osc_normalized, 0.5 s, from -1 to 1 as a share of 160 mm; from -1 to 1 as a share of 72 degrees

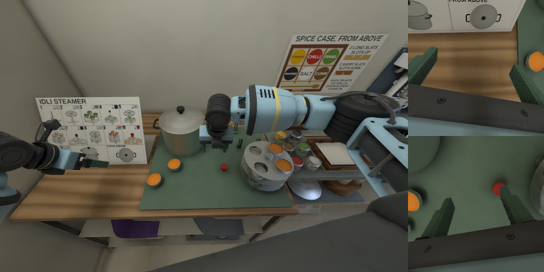R 516 -134 132, 15 -4 -99, -20 -98 0, 70. L 530 304 163, 46 -22 -86, -43 -90 0, 110. Base. Head -12 45. Camera 164 -17 572, 69 -15 -71, -21 -98 0

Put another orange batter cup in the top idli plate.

[0.132, 0.660, -0.217, -0.009, -0.040, 0.003, -0.26, 0.000, 0.000, 0.000, 0.000, 0.000, 0.000, -1.00, 0.000, 0.000, 0.000, 0.000, 0.000]
